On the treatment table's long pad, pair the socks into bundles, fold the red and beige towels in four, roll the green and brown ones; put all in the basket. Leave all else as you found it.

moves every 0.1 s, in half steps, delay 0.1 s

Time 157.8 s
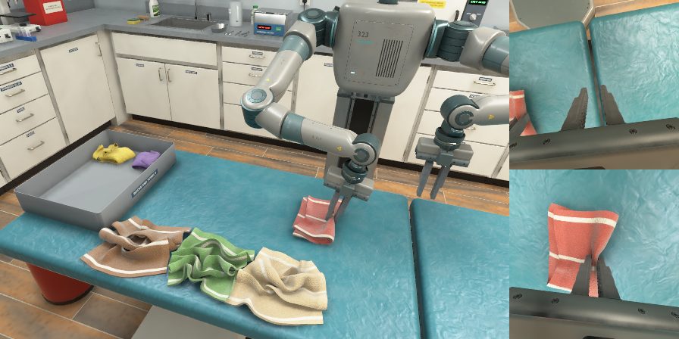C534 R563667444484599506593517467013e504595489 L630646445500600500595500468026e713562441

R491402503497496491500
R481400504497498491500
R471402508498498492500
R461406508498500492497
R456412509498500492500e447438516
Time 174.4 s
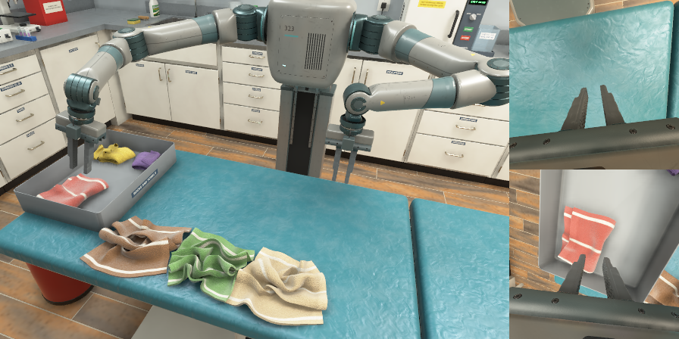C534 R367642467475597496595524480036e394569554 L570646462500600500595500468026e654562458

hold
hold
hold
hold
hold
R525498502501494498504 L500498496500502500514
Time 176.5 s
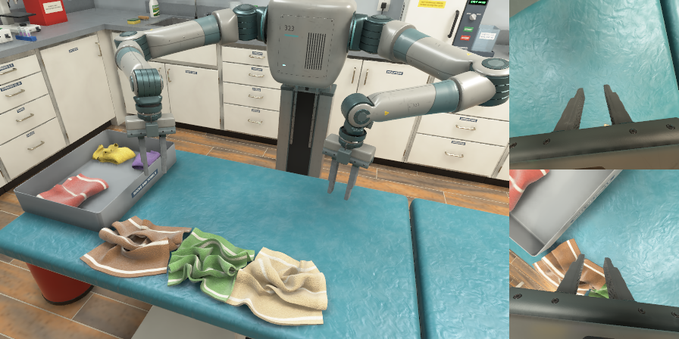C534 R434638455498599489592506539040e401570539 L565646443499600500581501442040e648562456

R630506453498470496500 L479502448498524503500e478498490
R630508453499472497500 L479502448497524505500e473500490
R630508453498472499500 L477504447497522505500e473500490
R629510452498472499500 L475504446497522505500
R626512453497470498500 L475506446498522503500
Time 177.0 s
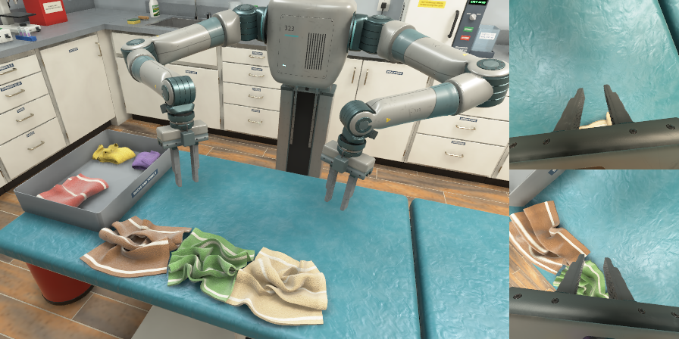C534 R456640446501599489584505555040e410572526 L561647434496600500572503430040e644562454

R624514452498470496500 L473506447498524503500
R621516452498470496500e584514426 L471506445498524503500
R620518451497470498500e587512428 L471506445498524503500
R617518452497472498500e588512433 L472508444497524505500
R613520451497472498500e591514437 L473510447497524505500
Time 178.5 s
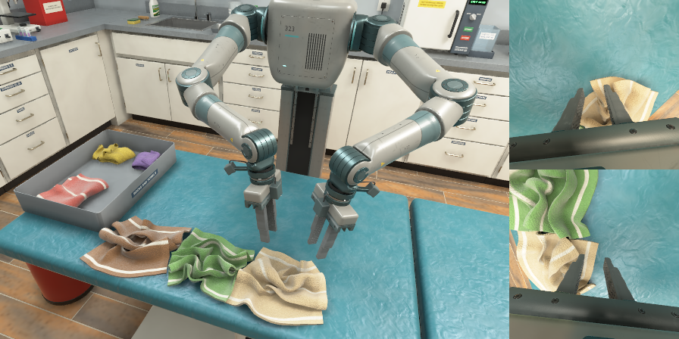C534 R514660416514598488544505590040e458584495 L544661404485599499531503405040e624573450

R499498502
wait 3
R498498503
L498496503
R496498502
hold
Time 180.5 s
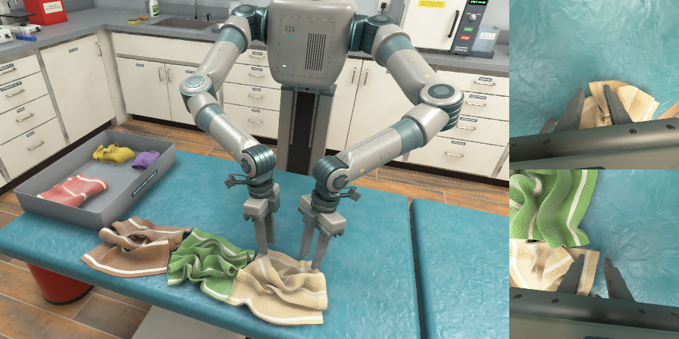C534 R513672415513598486545507589040e460590496 L541672403491599488547494412040e618576450

hold
hold
R499504502 L499504502
R500510500 L499510502
R500516500 L500516500
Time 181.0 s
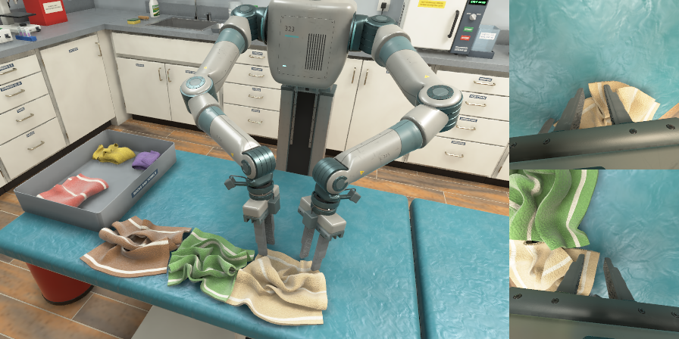C534 R512673415512598486545507589040e460591496 L541673403491599488547494412040e618577450

R500516500 L500516500
L501512503
hold
hold
hold
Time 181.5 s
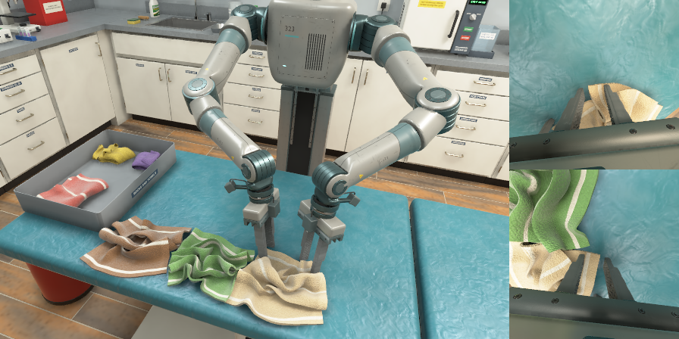C534 R513675415512598486545507589040e461592497 L541675403491599488547494412040e617579450

hold
R498502503500500500492 L499502502500500500492
hold
R498502503500500500492 L499502502500500500492
hold
R498502503500500500492 L500502504500500500492
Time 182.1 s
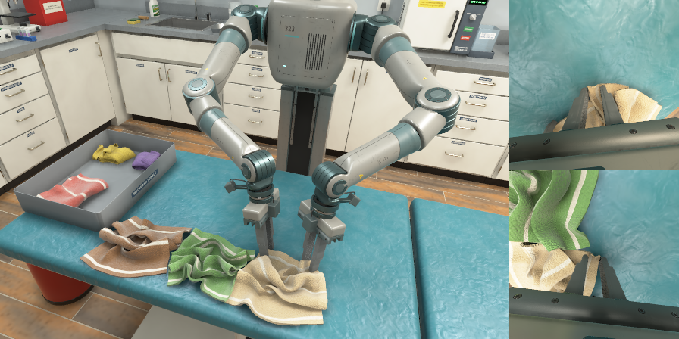C534 R513675415512598486545507589025e461592497 L541675403491599488547493412025e617579450

hold
R498502503500500500493 L500502504500500500493
hold
R498502503500500500496 L498502503500500500496
hold
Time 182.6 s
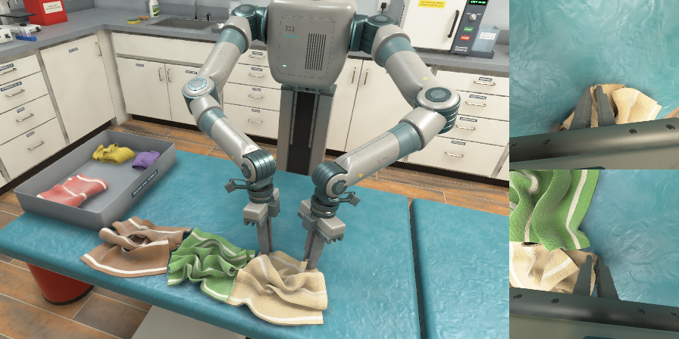C534 R513675415512598485545508589005e461592497 L541675403491599487547493412005e617579450

R500504504501500498497 L498502503500500500497
hold
hold
hold
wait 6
R501492506501500503500 L512492503500508500500
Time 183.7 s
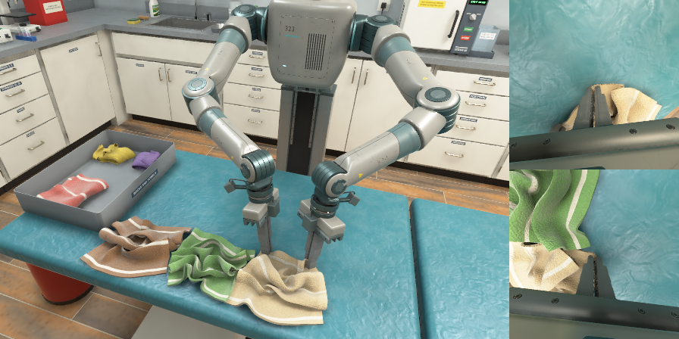C534 R513675415513598485545507589004e461592497 L541675403491599487547493412004e617579450

R503478507500498504500 L525478502498516499500
R505458510499496509500e498470492 L545458501495526497500
R507440514497494512500e495460490 L556438503493534496500
R507428519497494512500e490454489 L558428506493540493500
R506424523497494512500 L556424513493542493500
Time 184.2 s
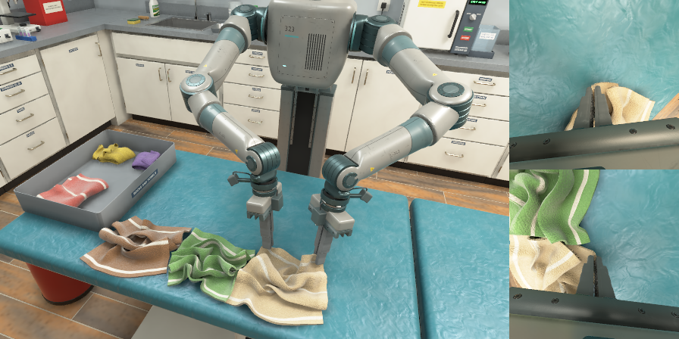C534 R513669416508598485543510590004e460589496 L548669402491599486534490406004e624575450

R506424528494494513500 L550424518491542492500
R505422529491494513500 L544422524487542491500
R505420537489494514500 L540420531484542492500e559448512
R504418541486494515500 L539418535482540491500e560446515
R503416547486494515500 L538416541482540491500e560444518
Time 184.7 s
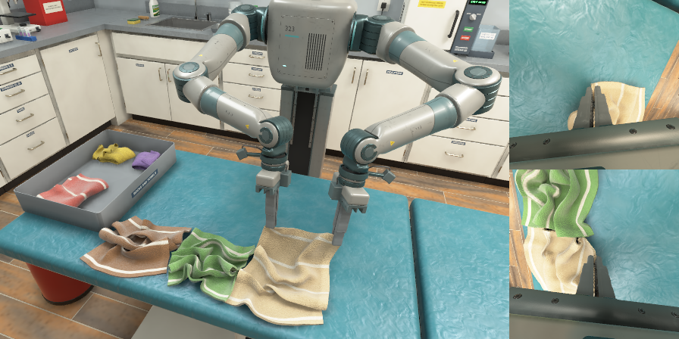C534 R515652422499598479537520591004e454578495 L558652407491597479503479402004e640563453

R502418552486494515500 L534416543482540491500
R502416552486494515500 L532418547482540491500
R501418553487494513500 L528418549482538491500
R500416552488496511500 L523418549484532492500
R502416552489496510500e482450502 L518416550486522496500
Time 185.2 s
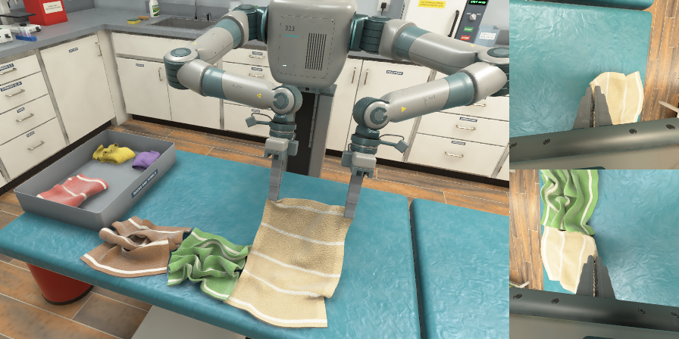C534 R516636432491595469531532589004e448568496 L565636415489595469476468408004e652553457

R502414552491498506500e484444502 L513414549489514498500
R502412552492500505500 L511412550491506499500
R502412552492500505500 L508410550493502500500
R501412553493500503500 L507410552492502502500e524454518
R502410552492500502500 L505410551493500503500
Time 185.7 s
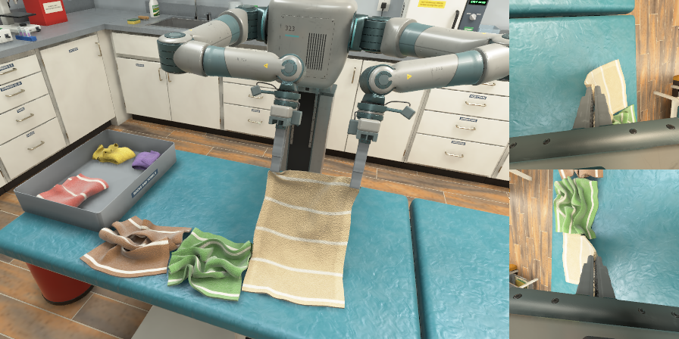C534 R517621440488593464529538588004e446559496 L567621424488593464471462412004e658547460

R501410553493500503500 L504410553493500503500
R500412555492500505500 L503412554493500503500
R499416557492500505500 L501416553492500502500
R499422557493500503500 L500422555492500502500
R496426557492500502500e492434512 L499428557493500500500
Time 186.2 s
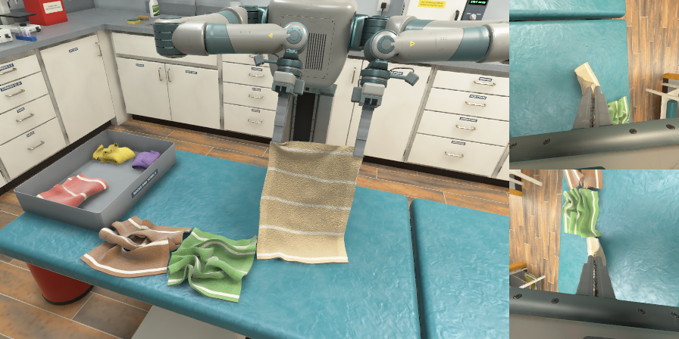C534 R517602452486590459528544585004e444547498 L568602435486590459472457414004e662537464

R492434559e488418518 L498432558494502501500
R490440560e487424520 L495438559
R484444566502500501500e480438523 L488442563500500500500
R475446567504500500500e473436530 L478446567504500498500
R463448571506500499500e460428543 L466450571507500497500
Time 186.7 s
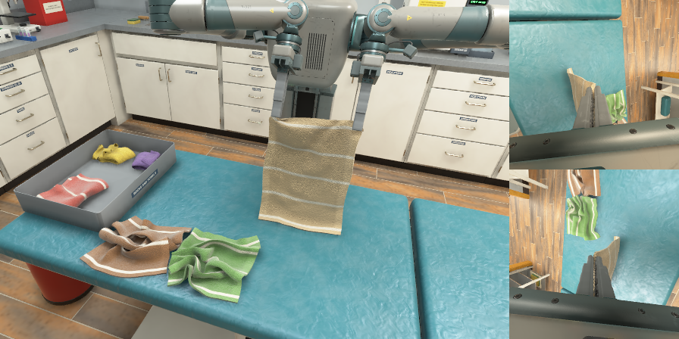C534 R516591462486589457528546585004e442535501 L568591445485589457472455415004e662531466

R454450575508500498500e449436550 L457450574508500495500
R446456579509500497500e444454554 L450456577508500495500
R444462583509500497500 L445460581507500497500
R442470582508500498500 L445468581508500498500
R442478582508500498500 L445476581508502498500
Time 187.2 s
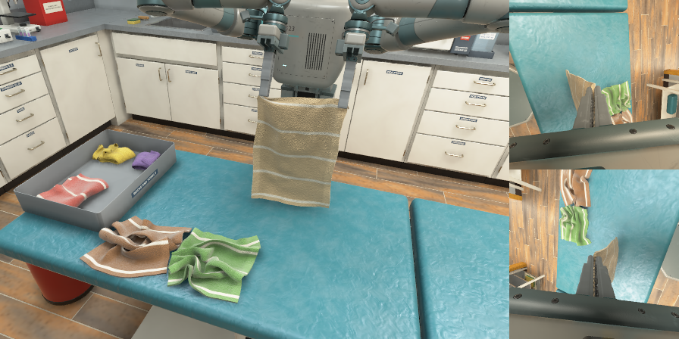C534 R506582479488592462529540587004e430523512 L558582461488592462472460413004e647518463

R445486581511502498500 L448486581511502498500e417456489
R446494579514502497500 L450494577512502496500
R453498569514500497500 L455498569512500496500
R460502558511500498500 L466502556512500496500
R475502539508500498500 L478502538
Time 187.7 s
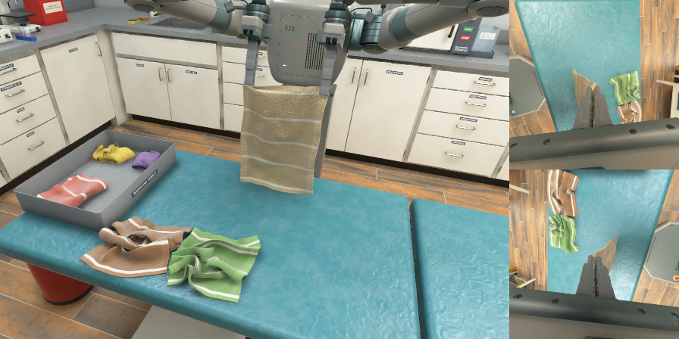C534 R496581493490594469530533590004e419522523 L548580475490594469470467410004e632510461

hold
hold
hold
hold
hold
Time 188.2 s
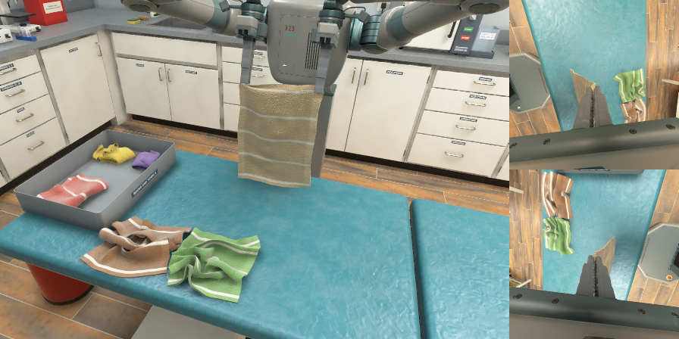C534 R494581495491595471530531590004e417523524 L547581478490595471470469410004e629509460

hold
hold
hold
R502500501 L503500502
hold
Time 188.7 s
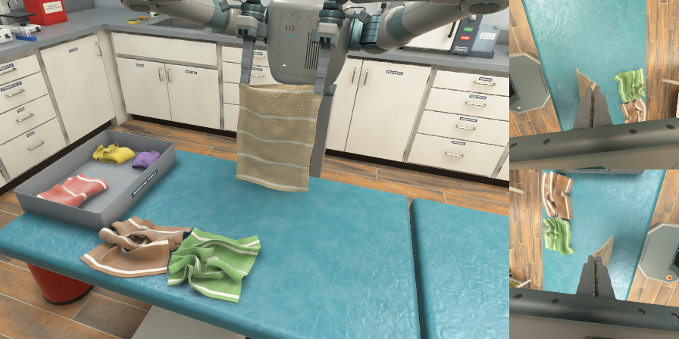C534 R494581495491595470530531590004e417523524 L547581478490595471470469410004e629509460

hold
hold
R501498503
hold
hold
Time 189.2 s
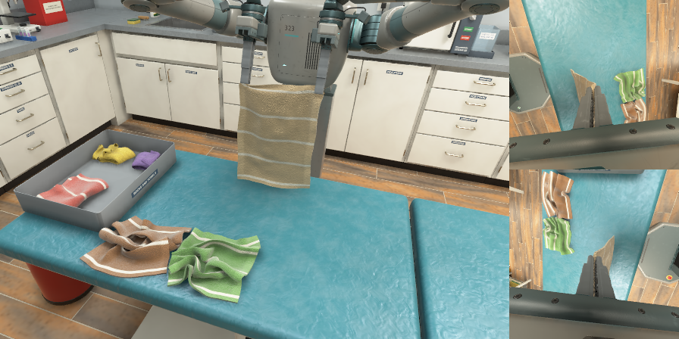C534 R494581495491595471530531590004e417523524 L547581478490595471470469410004e629509460

hold
hold
hold
hold
hold
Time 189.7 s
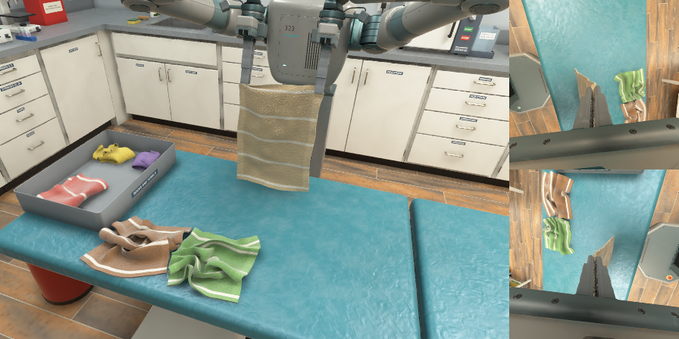C534 R494581495491595470530531590004e417523524 L547581478490595471470469410004e629509460

hold
hold
hold
hold
hold
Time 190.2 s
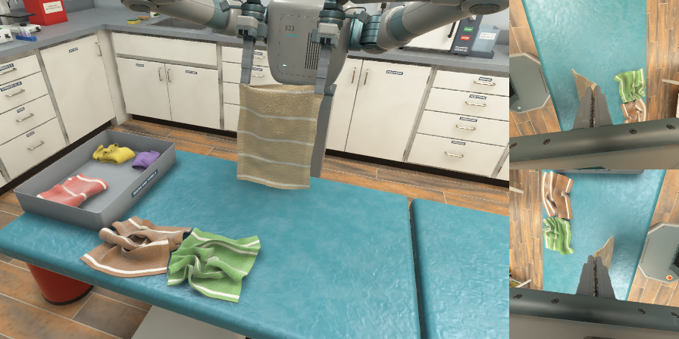C534 R494581495491595470530531590004e417523524 L547581478490595471470469410004e629509460

hold
hold
hold
hold
hold
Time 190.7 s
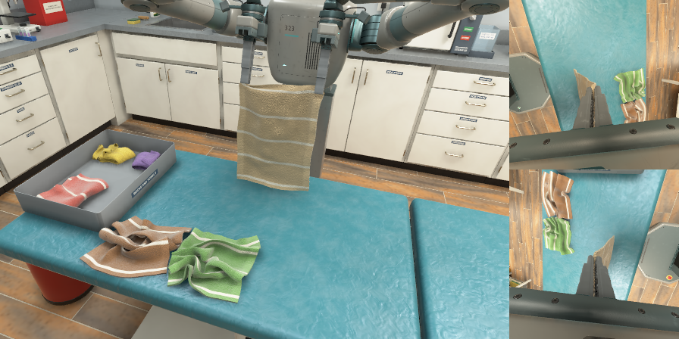C534 R494581495491595470530531590004e417523524 L547581478490595471470469410004e629509460

hold
hold
hold
hold
hold
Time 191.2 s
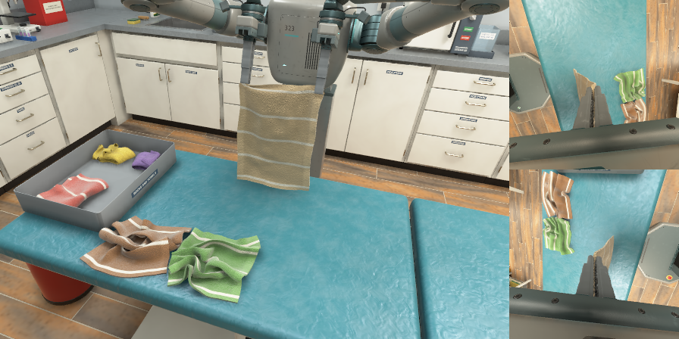C534 R494581495491595470530531590004e417523524 L547581478490595471470469410004e629509460

hold
hold
hold
hold
hold
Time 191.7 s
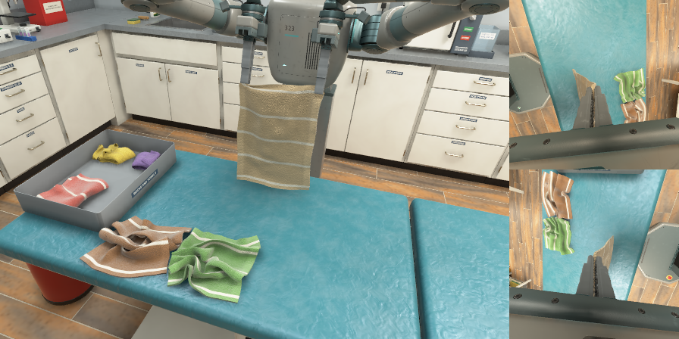C534 R494581495491595470530531590004e417523524 L547581478490595471470469410004e629509460

hold
hold
hold
hold
hold
hold
